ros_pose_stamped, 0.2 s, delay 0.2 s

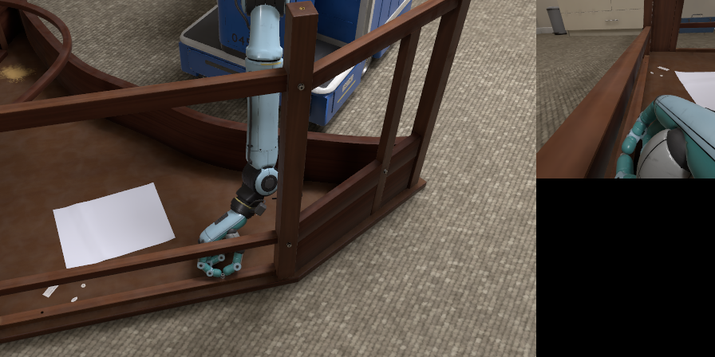R 972 313 43, 43 39 -81, 66 -75 -1, 0, tips 20 44 128, 22 65 130, 7 53 75, -12 50 67, -26 49 61. Camera 1666 823 1287, -60 -34 -72, -51 86 2
pose: {position: {x: 0.9720, y: 0.3126, z: 0.0427}, orientation: {x: -0.892, y: -0.333, z: -0.284, w: 0.110}}
gripper: {position: 0.0000}
thumb: {thumb_x: 0.0204, thumb_y: 0.0437, thumb_z: 0.1283}
index: {index_x: 0.0220, index_y: 0.0654, index_z: 0.1300}
middle: {middle_x: 0.0074, middle_y: 0.0533, middle_z: 0.0749}
ring: {ring_x: -0.0119, ring_y: 0.0499, ring_z: 0.0671}
little: {little_x: -0.0258, little_y: 0.0490, little_z: 0.0611}

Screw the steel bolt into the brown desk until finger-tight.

pose: {position: {x: 0.9721, y: 0.3121, z: 0.0424}, orientation: {x: -0.934, y: -0.193, z: -0.296, w: 0.061}}
thumb: {thumb_x: 0.0223, thumb_y: 0.0564, thumb_z: 0.1221}
index: {index_x: 0.0241, index_y: 0.0546, index_z: 0.1231}
ring: {ring_x: -0.0122, ring_y: 0.0500, ring_z: 0.0668}
little: {little_x: -0.0255, little_y: 0.0493, little_z: 0.0608}
